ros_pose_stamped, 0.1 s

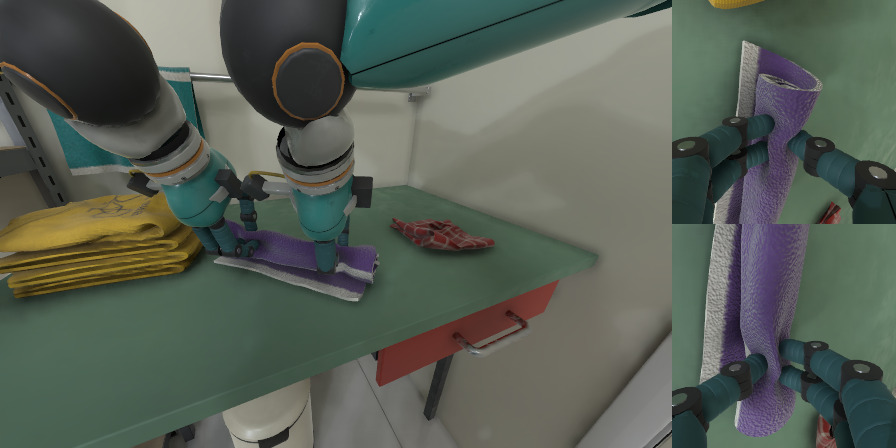R 485 2 918, 59 -8 -80, 80 -11 59, 7, tips 0 -21 145, 12 4 146, -12 3 147. L 513 134 920, 59 -10 -80, 79 -12 60, 10, tips 0 11 144, 12 -15 146, -12 -16 146. Base. Head 0 24. Camera 201 0 1073, 91 0 -41, 0 -100 0
right_pose: {position: {x: 0.4848, y: 0.0017, z: 0.9185}, orientation: {x: 0.714, y: 0.626, z: 0.205, w: 0.236}}
right_gripper: {position: 0.0073}
right_thumb: {thumb_x: 0.0000, thumb_y: -0.0209, thumb_z: 0.1452}
right_index: {index_x: 0.0115, index_y: 0.0044, index_z: 0.1462}
right_middle: {middle_x: -0.0115, middle_y: 0.0026, middle_z: 0.1470}
left_pose: {position: {x: 0.5133, y: 0.1338, z: 0.9195}, orientation: {x: 0.722, y: 0.617, z: 0.200, w: 0.242}}
left_gripper: {position: 0.0096}
left_thumb: {thumb_x: 0.0000, thumb_y: 0.0111, thumb_z: 0.1437}
left_index: {index_x: 0.0115, index_y: -0.0150, index_z: 0.1458}
left_middle: {middle_x: -0.0115, middle_y: -0.0162, middle_z: 0.1461}
base: {forward: 0.0000, left: 0.0000, turn_left: 0.000}
head: {pan: -0.001, tilt: 0.418}

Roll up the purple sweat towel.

right_pose: {position: {x: 0.4753, y: 0.0031, z: 0.9153}, orientation: {x: 0.708, y: 0.622, z: 0.217, w: 0.253}}
right_gripper: {position: 0.0005}
right_thumb: {thumb_x: 0.0000, thumb_y: -0.0097, thumb_z: 0.1415}
right_index: {index_x: 0.0115, index_y: -0.0036, index_z: 0.1424}
right_middle: {middle_x: -0.0115, middle_y: -0.0071, middle_z: 0.1422}
left_pose: {position: {x: 0.5042, y: 0.1358, z: 0.9167}, orientation: {x: 0.717, y: 0.612, z: 0.213, w: 0.256}}
left_gripper: {position: 0.0004}
left_thumb: {thumb_x: 0.0000, thumb_y: 0.0038, thumb_z: 0.1407}
left_index: {index_x: 0.0115, index_y: -0.0107, index_z: 0.1442}
left_middle: {middle_x: -0.0115, middle_y: -0.0098, middle_z: 0.1437}
